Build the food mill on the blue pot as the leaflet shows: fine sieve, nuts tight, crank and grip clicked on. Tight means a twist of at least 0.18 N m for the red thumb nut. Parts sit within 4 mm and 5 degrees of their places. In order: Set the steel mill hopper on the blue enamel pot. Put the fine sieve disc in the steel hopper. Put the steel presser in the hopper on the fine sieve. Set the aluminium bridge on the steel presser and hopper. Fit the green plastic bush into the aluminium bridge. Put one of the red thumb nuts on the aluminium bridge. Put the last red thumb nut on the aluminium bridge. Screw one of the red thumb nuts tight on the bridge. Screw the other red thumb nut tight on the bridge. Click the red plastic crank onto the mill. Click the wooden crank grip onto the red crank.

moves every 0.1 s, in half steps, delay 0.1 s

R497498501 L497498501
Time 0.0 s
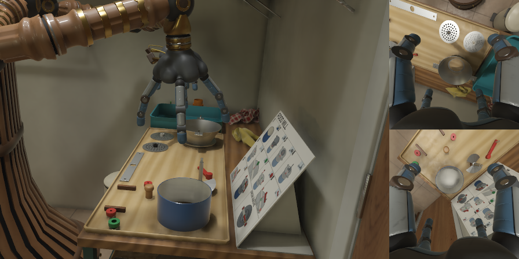C518 R496560455511599511599489500195t500390679i609500679m500609679r391500679e394520413 L481568608503599485415511552195t500610679i610500679m500390679r390500679e420506705

R496494502 L496494502
R498482503e506484502 L496482502e502484497
R498464503e506466502 L496466502e502468497
R497452501e506456502 L497454501e503458495
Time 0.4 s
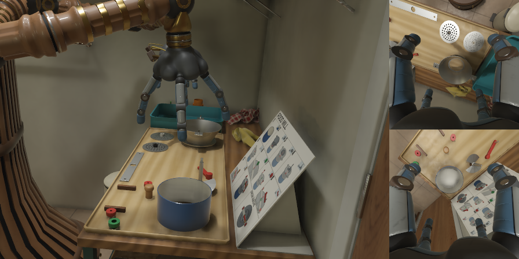C518 R496558456510599511599489500195t500390679i609500679m500609679r391500679e395518413 L481565608503599485415511552195t500610679i610500679m500390679r390500679e420504705

R496444502e509454501 L497446501e503454495
R497450501e508456503 L499450502e503456495
R497456501e506458502 L498456503e502458497
R497458501e506460502 L497458501e502460497
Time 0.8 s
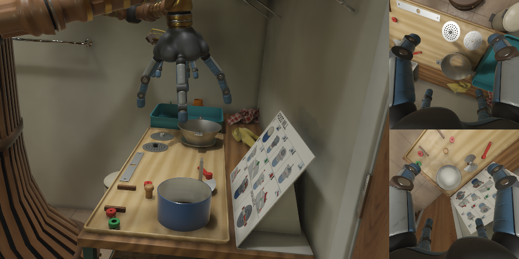C518 R496547455510599511599490500195t500390679i609500679m500609679r391500679e395508413 L481555608503599485415511552195t500610679i610500679m500390679r390500679e420494705

R498456503e506460502 L497458501e502462497
R496456502e506460502 L496458502e502462497
R496460502e506462502 L496462502e502462497
R497470501e505468503 L496470502e502470497
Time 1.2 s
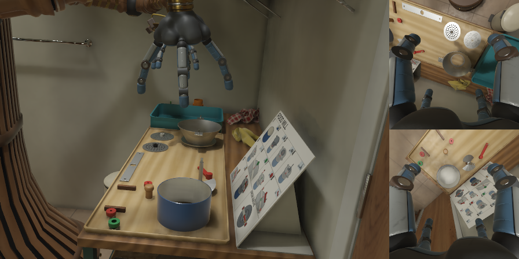C518 R496538455510599511599490500195t500390679i609500679m500609679r391500679e395499413 L481546608503599485415511552195t500610679i610500679m500390679r390500679e420485705

R497484501e505480503 Le503484495
hold
hold
hold
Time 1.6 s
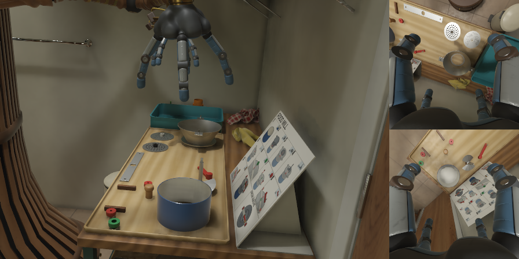C518 R496536455510599511599490500195t500390679i609500679m500609679r391500679e394495413 L481544608503599485415511552195t500610679i610500679m500390679r390500679e420481705

L497496501
hold
B498495493
B495486480
B492475465
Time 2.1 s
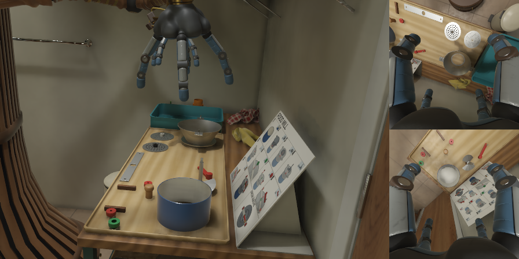C518 R495535454510599511599490499195t500390679i609500679m500609679r391500679e393495411 L482543607503599484415511552195t500610679i610500679m500390679r390500679e421481703

B488466452
B485458442
B483453434
B482450430
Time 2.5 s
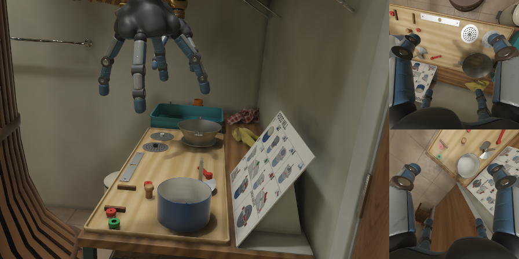C518 R476535417512599509598490486195t500390679i609500679m500609679r391500679e369495389 L484543570501599484423511563195t500610679i610500679m500390679r390500679e437481674

R497496505 L497498505 B481451429
B482454433
B484458439
B487464449
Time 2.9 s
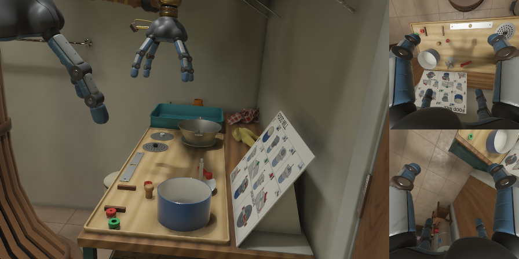C518 R437536366514599507593490465195t500390679i609500679m500609679r391500679e327495363 L477543514498599485439510578195t500610679i610500679m500390679r390500679e453481627

B490473461
B494484476
B498494490
hold
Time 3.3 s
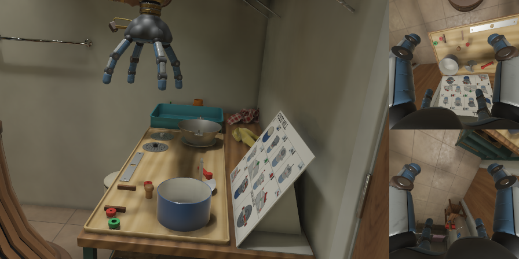C518 R410536342515599506588489454195t500390679i609500679m500609679r391500679e300495351 L467543484496599486448510585195t500610679i610500679m500390679r390500679e457481599

hold
hold
hold
hold
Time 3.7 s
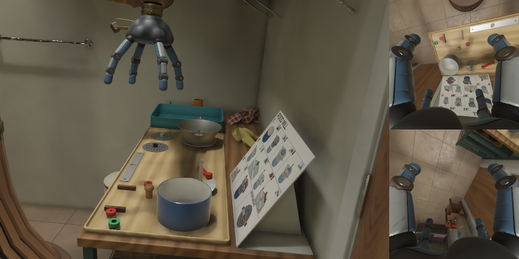C518 R411535343514599505588490454195t500390679i609500679m500609679r391500679e300495351 L468543485496599485449511585195t500610679i610500679m500390679r390500679e457481599

hold
hold
hold
hold
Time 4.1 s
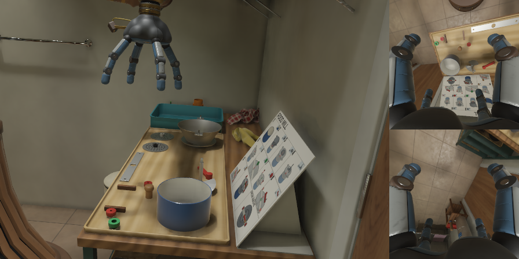C518 R409536342514599505588489454195t500390679i609500679m500609679r391500679e300495351 L467543484496599485449511585195t500610679i610500679m500390679r390500679e457481598

R505510518t500503500i497500500m500497500r503500500 L499512502500496500500t500497500i496500500m500504500r504500500
R511524534502502501500t500509500i491500500m500491500r509500500 L498528499502490501500t500491500i491500500m500509500r509500500
R520536549503502499500t500512500i488500500m500488500r512500500 L499540497503484502500t500488500i488500500m500512500r512500500
R526542558503502499500t500510500i489500500m500489500r511500500 L502548497504482501500t500490500i489500500m500511500r511500500
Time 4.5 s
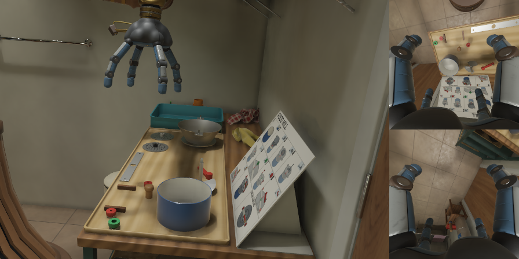C518 R411538346514599505588490453191t500394679i605500679m500605679r395500679e301497352 L468546484496599486446510583191t500606679i605500679m500395679r395500679e457482598

R527548564t500507500i489500500m500489500r511500500e528530504 L504552498504482501500t500493500i489500500m500511500r511500500
R527546564502502501500t500505500i489500500m500489500r511500500e531528504 L503552499502480501500t500495500i489500500m500511500r511500500
R527546564503504499500t500505500i489500500m500489500r511500500e532532507 L502552501502480501500t500495500i489500500m500511500r511500500
R527546564503504499500t500506500i489500500m500489500r511500500e533534508 L503552499503482499500t500494500i489500500m500511500r511500500
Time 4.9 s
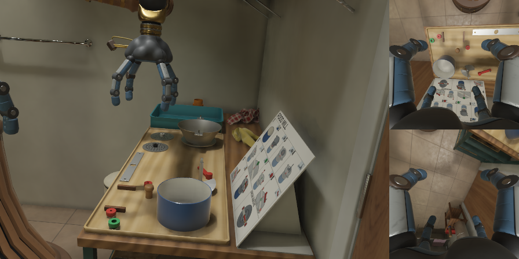C518 R417549358514599507587491452165t500406679i591500679m500591679r409500679e306504353 L469558483496599488434506575165t500594679i591500679m500409679r409500679e457487595

R525548563503502499500t500508500i489500500m500489500r511500500e535534509 L502552497503482499500t500492500i489500500m500511500r511500500
R525548563504502501500t500508500i489500500m500489500r511500500 L499552497504480501500t500492500i489500500m500512500r511500500
R525546563t500509500i489500500m500489500r511500500 L503552499504480501500t500491500i488500500m500512500r512500500
R528548562503502499500t500509500i489500500m500489500r511500500 L503552499503482499500t500491500i488500500m500512500r512500500
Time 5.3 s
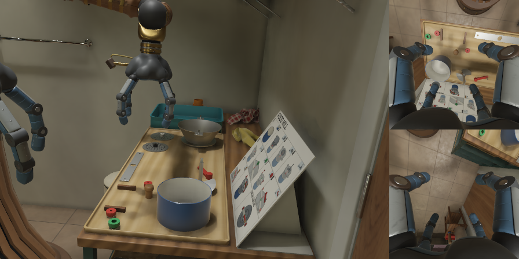C518 R424560372513599509586493449143t500415679i577500679m500577679r423500679e312511355 L469570482497600491424504564143t500585679i577500679m500423679r423500679e456493592

R527548564503502499500t500509500i488500500m500488500r512500500 L503552499503482499500t500491500i488500500m500512500r512500500
R525548563503502499500t500509500i488500500m500488500r512500500e537530513 L501550498503480499500t500491500i488500500m500512500r512500500e492534483
R527548561503502499500t500509500i488500500m500488500r512500500 L501550498503480499500t500491500i488500500m500512500r512500500
R527548561503502499500t500511500i488500500m500488500r512500500 L501552498503482499500t500489500i488500500m500512500r512500500
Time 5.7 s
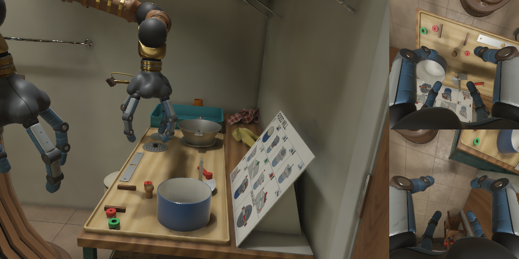C518 R430571385513599511585494448118t500426679i564500679m500564679r436500679e320519358 L471582481498600493415502552117t500574679i563500679m500437679r437500679e455500589

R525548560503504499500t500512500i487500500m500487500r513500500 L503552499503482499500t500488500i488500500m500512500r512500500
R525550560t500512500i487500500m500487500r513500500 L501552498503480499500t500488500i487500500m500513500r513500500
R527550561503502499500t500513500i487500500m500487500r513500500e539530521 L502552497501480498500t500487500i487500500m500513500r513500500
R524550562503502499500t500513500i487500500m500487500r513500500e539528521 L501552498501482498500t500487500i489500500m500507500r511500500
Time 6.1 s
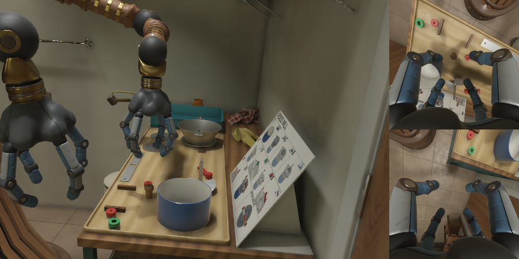C518 R436582398513598512584496446089t500440679i549500679m500549679r451500679e327527362 L471594481498600496408500539088t500560679i549500679m500451679r451500679e454506585

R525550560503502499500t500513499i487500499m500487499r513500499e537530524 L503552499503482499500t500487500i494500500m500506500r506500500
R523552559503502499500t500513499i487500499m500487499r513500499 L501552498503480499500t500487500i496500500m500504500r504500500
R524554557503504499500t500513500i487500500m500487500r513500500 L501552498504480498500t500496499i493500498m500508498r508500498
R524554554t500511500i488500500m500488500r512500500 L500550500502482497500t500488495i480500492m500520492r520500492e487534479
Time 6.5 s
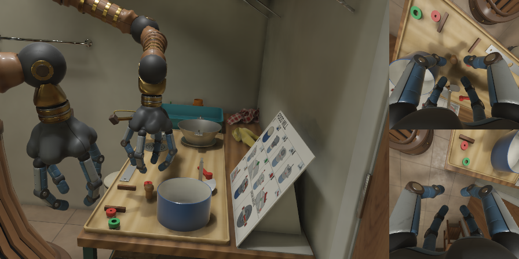C518 R442594411513598514583497444057t500457679i534500679m500534679r466500679e335533368 L472606480499600498403499525063t500543679i539500679m500460679r461500679e452512581

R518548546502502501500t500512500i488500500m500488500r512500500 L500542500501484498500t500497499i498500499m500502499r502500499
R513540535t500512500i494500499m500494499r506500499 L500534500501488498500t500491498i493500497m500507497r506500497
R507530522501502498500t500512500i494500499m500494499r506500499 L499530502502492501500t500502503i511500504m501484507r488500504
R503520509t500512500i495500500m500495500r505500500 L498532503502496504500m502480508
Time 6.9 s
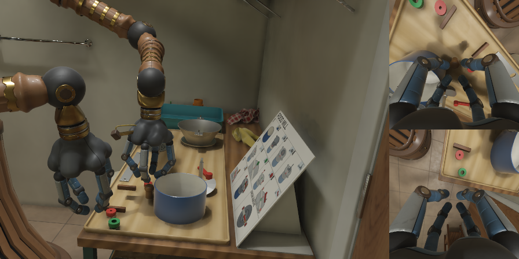C518 R447605421512598516582499443028t500472679i520500679m500520679r480500679e341540373 L473613479502600499401502513038t500535677i529500676m499478672r471500676e450516578

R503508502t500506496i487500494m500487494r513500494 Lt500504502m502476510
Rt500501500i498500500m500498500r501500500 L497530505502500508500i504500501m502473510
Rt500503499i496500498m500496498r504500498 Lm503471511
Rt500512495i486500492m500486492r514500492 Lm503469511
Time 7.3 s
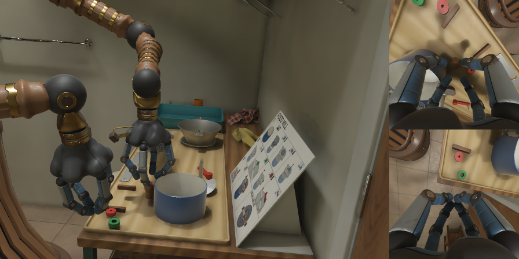C518 R447608422513598516582499442010t500482677i512500676m500512676r488500676e341541375 L473614479505600499401505510042t500537679i537500679m499476673r463500679e449517578

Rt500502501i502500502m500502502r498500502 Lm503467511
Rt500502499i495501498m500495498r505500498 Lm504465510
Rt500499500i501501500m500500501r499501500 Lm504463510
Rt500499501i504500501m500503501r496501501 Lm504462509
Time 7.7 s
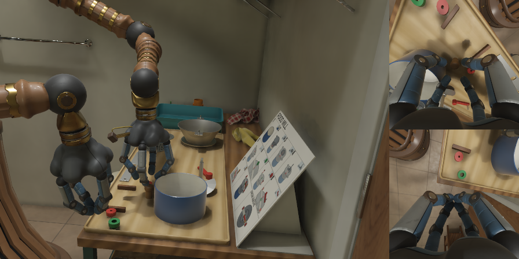C518 R447608422513598516582499442007t500485678i512500677m500513678r488499677e341541375 L472614479506600498401506510045t500538679i538500679m498473676r462500679e449517579

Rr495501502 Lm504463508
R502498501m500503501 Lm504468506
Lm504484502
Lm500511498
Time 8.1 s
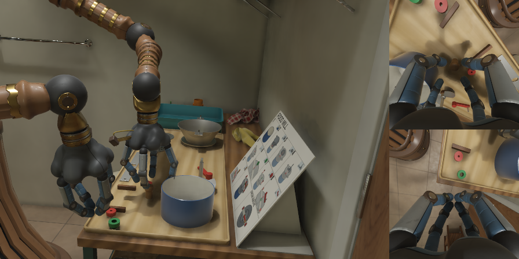C518 R448608421513598516582499442011t500484679i515500678m500515678r484500678e341542375 L473618479503600499401503510079t500538679i538500679m501439685r462500679e449519578

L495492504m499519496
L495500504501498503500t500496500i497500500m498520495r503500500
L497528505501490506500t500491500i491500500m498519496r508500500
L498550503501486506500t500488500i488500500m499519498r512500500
